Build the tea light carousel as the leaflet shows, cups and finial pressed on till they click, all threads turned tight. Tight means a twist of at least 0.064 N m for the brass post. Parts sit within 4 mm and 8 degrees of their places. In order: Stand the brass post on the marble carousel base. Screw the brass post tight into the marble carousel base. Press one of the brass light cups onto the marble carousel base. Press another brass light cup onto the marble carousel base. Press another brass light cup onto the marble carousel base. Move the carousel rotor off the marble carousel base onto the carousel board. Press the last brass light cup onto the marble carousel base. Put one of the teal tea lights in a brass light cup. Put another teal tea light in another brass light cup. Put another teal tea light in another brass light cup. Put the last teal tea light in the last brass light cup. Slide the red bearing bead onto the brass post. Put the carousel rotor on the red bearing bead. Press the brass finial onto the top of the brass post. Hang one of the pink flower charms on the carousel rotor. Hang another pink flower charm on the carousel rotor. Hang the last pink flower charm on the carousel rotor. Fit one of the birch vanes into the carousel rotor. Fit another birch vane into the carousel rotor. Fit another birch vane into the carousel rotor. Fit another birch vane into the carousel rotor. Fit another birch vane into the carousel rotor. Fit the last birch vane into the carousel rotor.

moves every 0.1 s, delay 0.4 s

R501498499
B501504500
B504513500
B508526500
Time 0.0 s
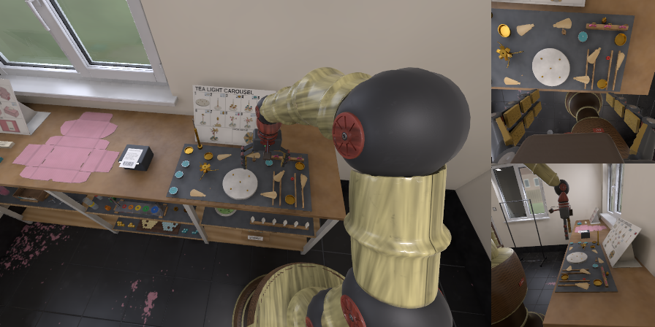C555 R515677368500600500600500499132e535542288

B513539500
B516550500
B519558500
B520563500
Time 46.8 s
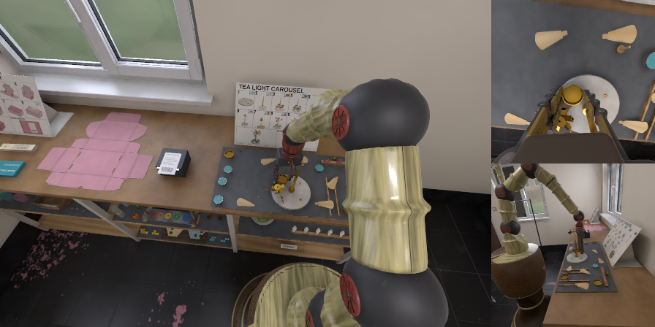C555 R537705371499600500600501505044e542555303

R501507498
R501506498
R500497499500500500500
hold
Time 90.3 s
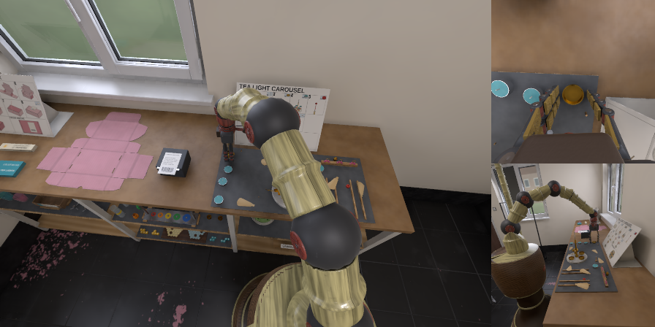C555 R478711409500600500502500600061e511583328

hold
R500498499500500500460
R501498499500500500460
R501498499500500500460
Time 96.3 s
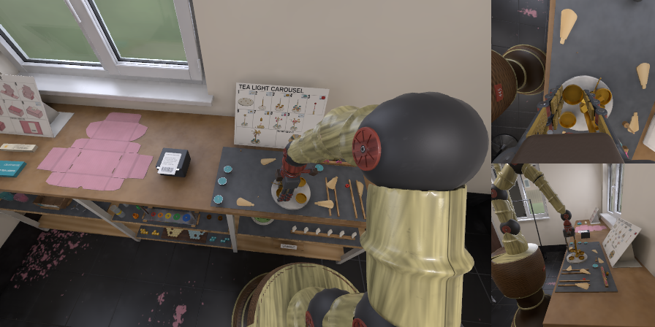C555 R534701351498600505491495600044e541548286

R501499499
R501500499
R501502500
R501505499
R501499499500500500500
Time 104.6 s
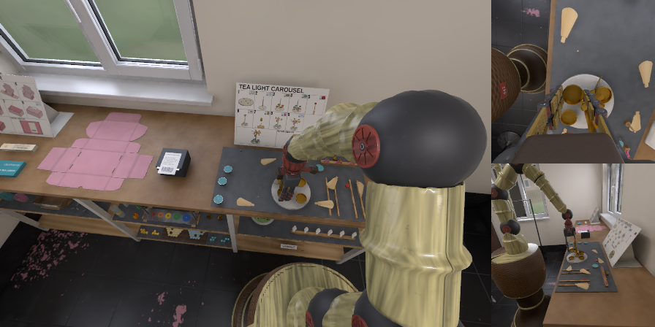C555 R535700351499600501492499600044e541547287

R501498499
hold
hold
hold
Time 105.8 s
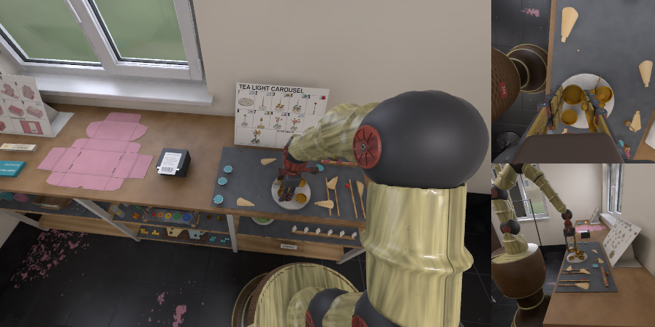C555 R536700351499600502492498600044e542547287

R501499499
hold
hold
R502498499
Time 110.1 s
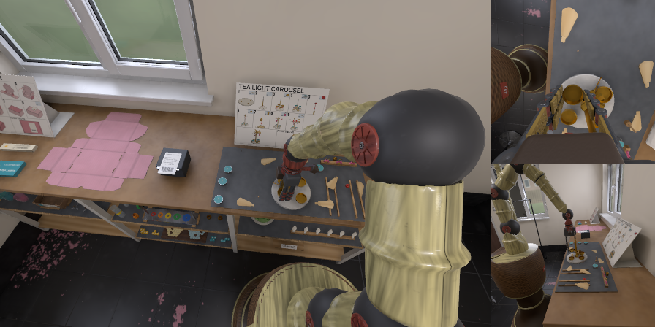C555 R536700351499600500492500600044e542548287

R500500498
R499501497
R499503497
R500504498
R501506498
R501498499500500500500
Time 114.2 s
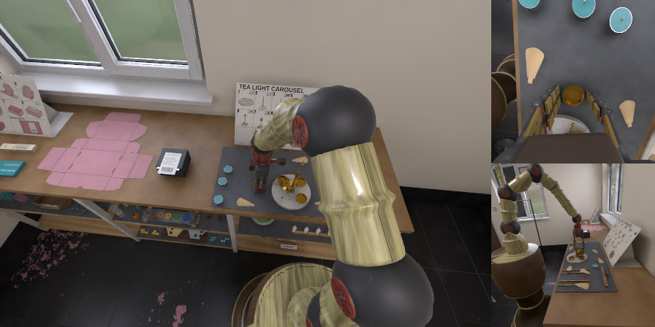C555 R512712368500600500493500600059e529559305

R508469498501509498500
R516464495500519496500
R527466493501533493500
R536473491502543490500
R539478490504547489500
R537480491505544489500
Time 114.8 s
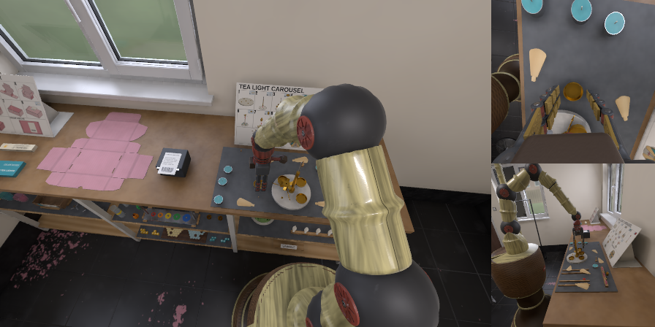C555 R513706367501600501497499600059e530556301

R533487493505535491500
R529494494504526493500
R522500496502514496500
R514502498
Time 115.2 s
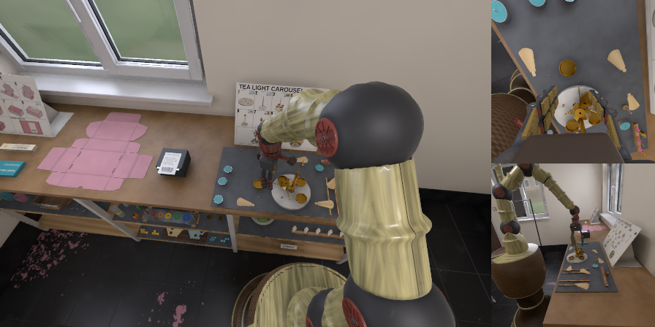C555 R525695365513599500548494588068e533550293

R506502499
hold
hold
hold
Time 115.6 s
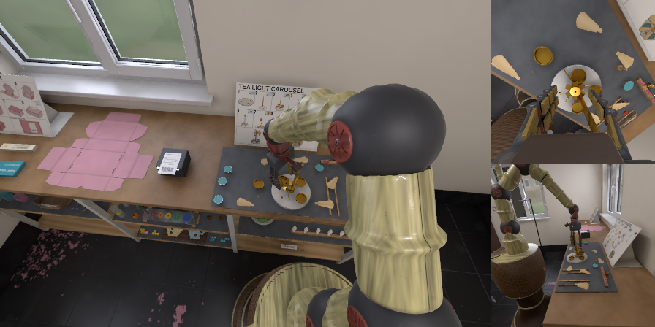C555 R536692363522598499576484563068e536549291

hold
R503506499
R504513499501500500500
R505519498
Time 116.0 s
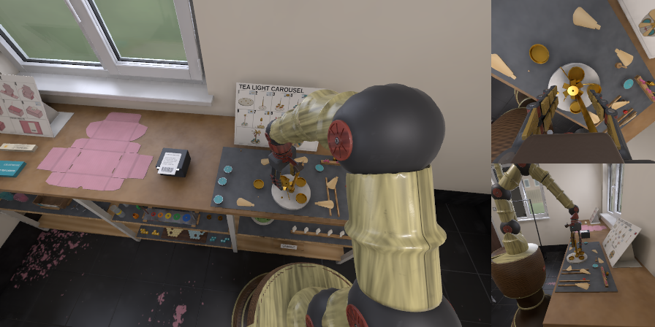C555 R537693363522598499576483563068e536549291

R505517498
R504515498
R503510499501500500460
R502505499501500500460
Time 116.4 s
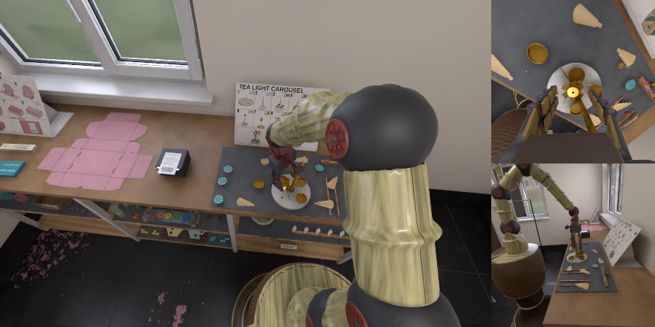C555 R538696363522597500576483563068e536550293

R502500499500500500460
hold
hold
R501499499500500500460
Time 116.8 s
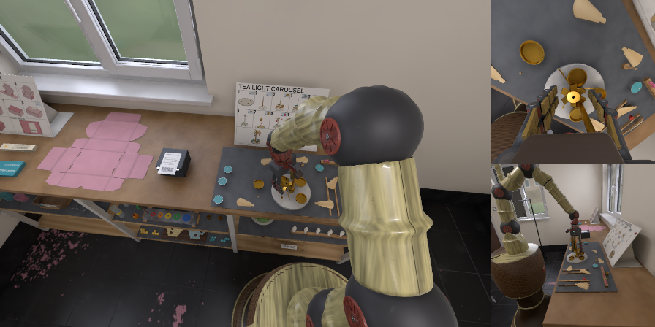C555 R539702362522597500576483563068e536553296

R501499499500500500460
R501499499500500500490
R501499499500500500490
R501499499500500500490
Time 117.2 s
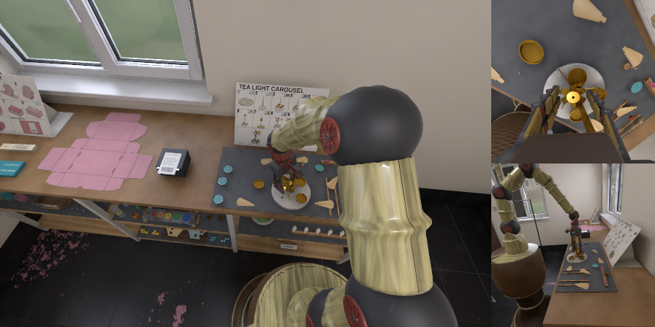C555 R540702362522597500576483563055e536553297

R500499499
R498498498
R495498497
R493497497
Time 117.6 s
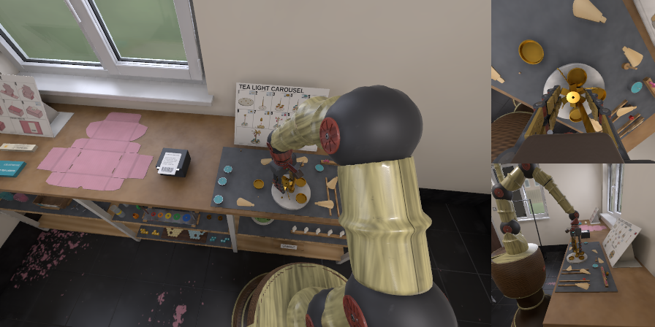C555 R540702362522597500576483563054e536553297

R493495496
R495487497
R496481498
R495476501500500501500
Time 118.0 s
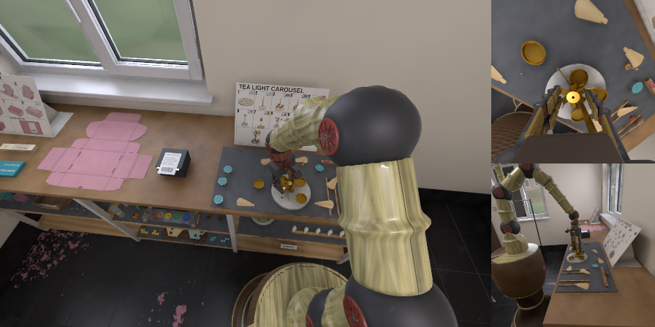C555 R538702362523597500576483563054e535553296

R491478505
R480485516498500503500
R469494527497500504500
R459499538496500505500
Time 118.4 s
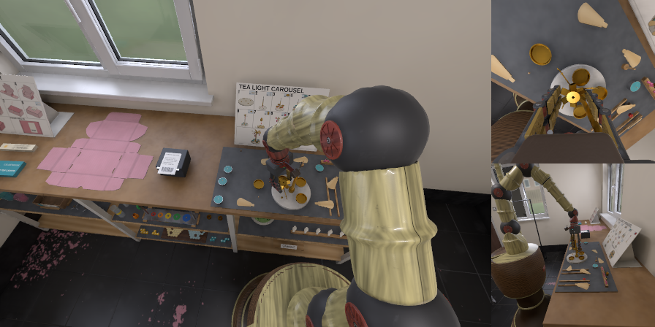C555 R536697361522597500576483563054e535551294

R455501542496500506500
R454500542496500507500
R457501539497500507500
R463504532498500505500
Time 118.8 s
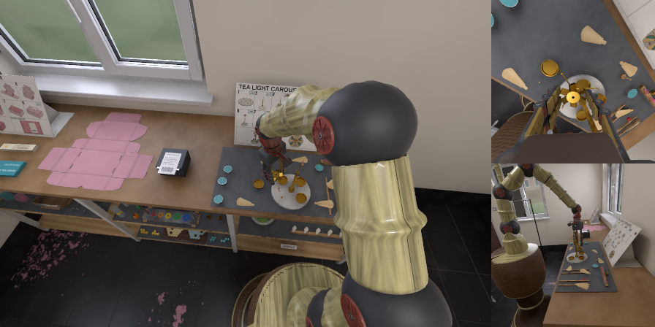C555 R526693369519598497576487563054e532551296

R470510525499500504500
R476516518
R482519513500500502500
R488516508
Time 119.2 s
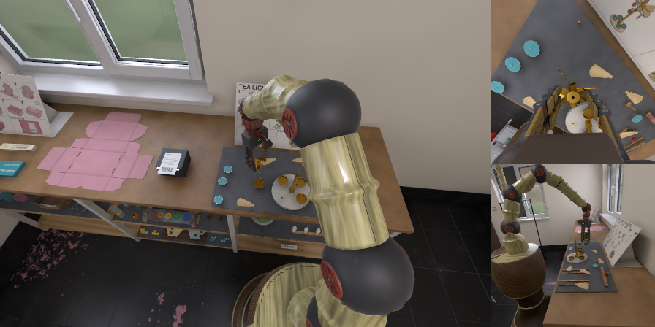C555 R508694385512599491577497564054e526560310

R493510504
R497504501
hold
hold
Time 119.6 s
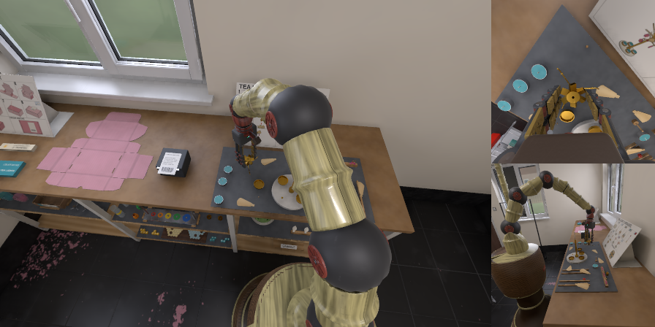C555 R499701393509599489577500564054e521569318

hold
R502503499
R501507499
R501508499
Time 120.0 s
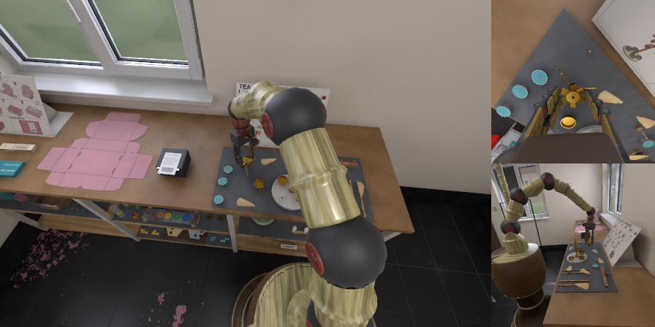C555 R497703393509599489577500564054e519571320

R501504500500500500514
R501501499
hold
hold
hold
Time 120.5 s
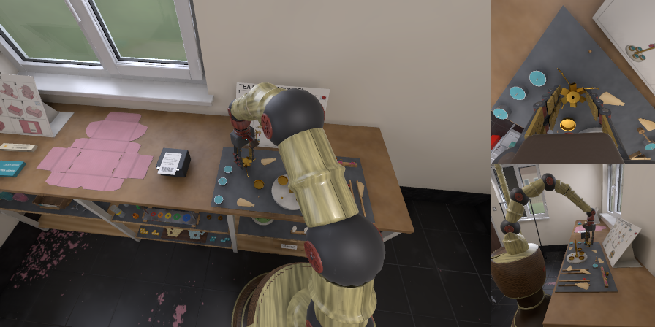C555 R497706393509599489577500564054e519573321

hold
R501496499
R500489500
R501481498501497501493
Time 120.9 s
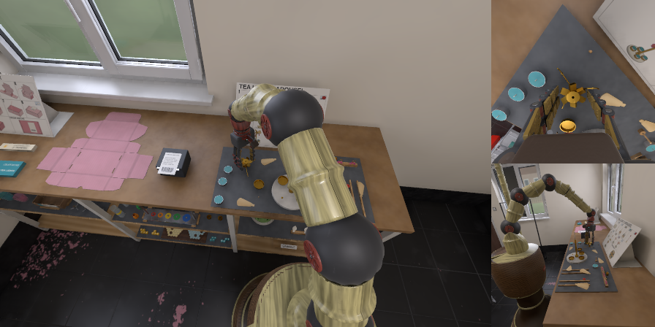C555 R497707393509599489577500564066e519573322

R507478487501486503500
R517481471502473505500
R525490456503462506500
R529499450503457507500
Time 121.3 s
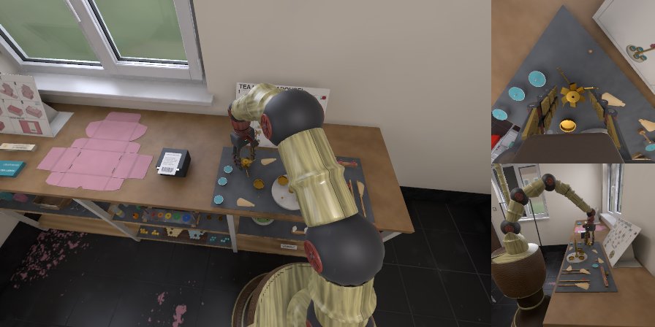C555 R497705393509599489577500564068e519573321

R527504454503460505500
R522504464502467504500
R514502475502477502500
R509501484501486501500
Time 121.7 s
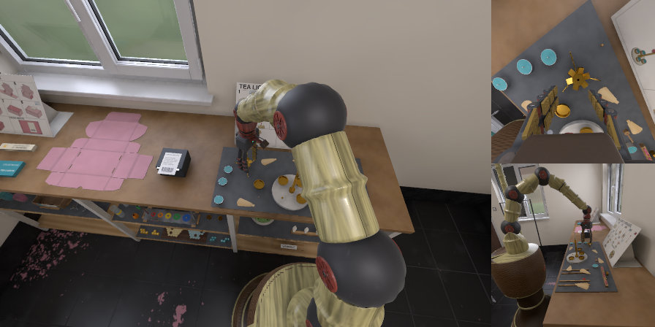C555 R503699384505600495553502585066e524562310

R504500492500493500500
hold
R501498499
hold
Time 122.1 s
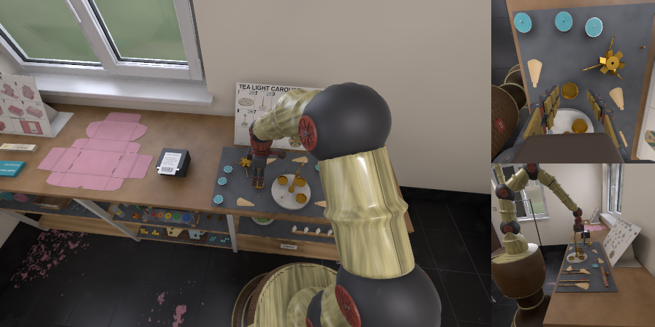C555 R511701370500600500508500600061e530555300

hold
R501505499
R501513500
R501520500
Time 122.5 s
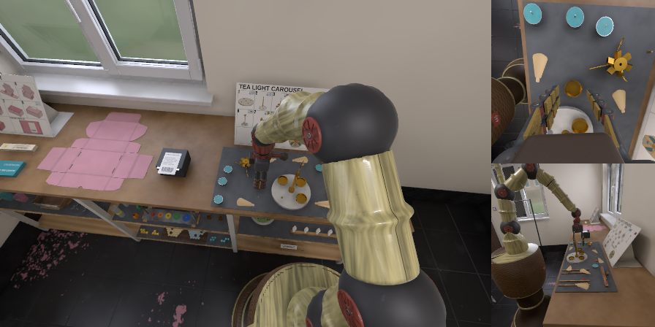C555 R512701368500600500502500600061e531554299

R501520500
R501517498
R501511498
hold
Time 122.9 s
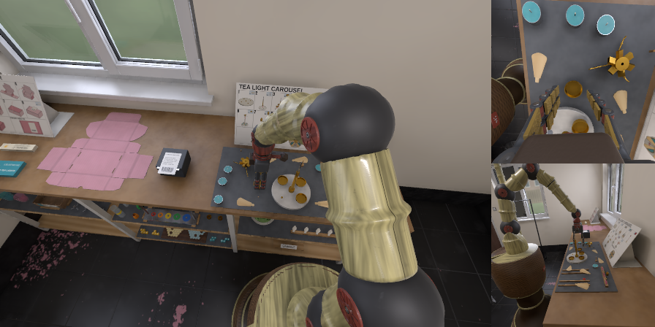C555 R512704368500600500502500600061e530556301

hold
hold
R501499499500500500460
R501499499500500500460
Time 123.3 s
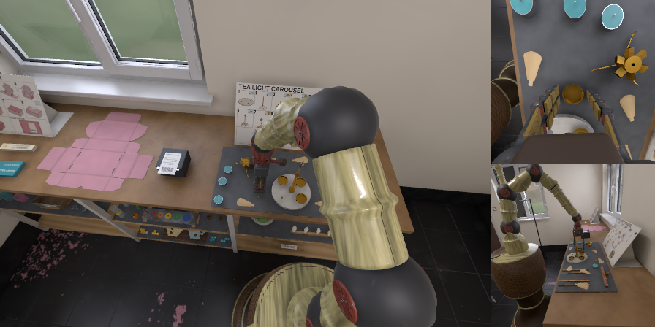C555 R512711368500600500502500600061e529559304

R500499499500500500460
hold
R501498499
R501498499501500500460
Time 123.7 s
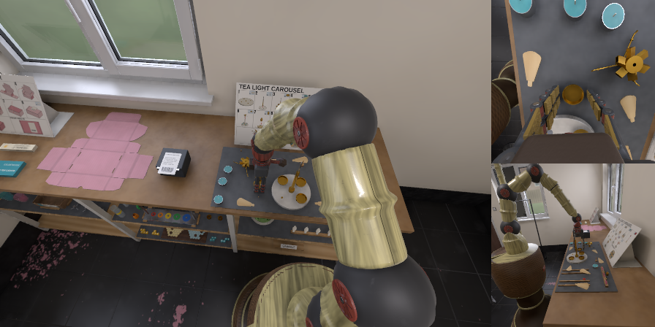C555 R512712368500600500502500600061e529560305

R501498499500500501460
R501498499500500501460
R501498499500500500490
R501498499500500500490
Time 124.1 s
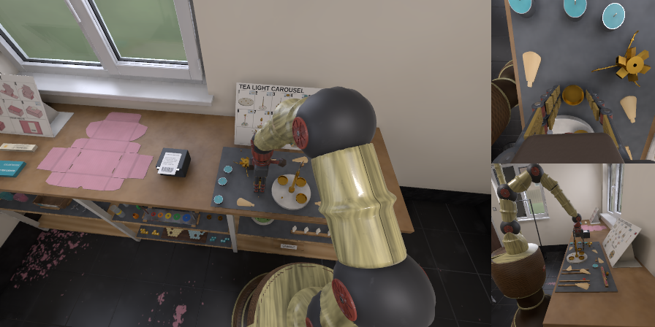C555 R512712368500600500502500600054e529560305

R501498499500500500490
hold
hold
hold
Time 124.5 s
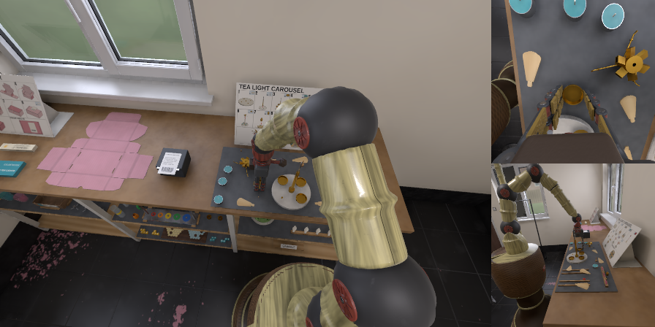C555 R512712368500600500502500600044e529560305

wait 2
R500489499
R500479497500499500500
R499466487500498500500
R500463473500496500500
R508474456500496500500
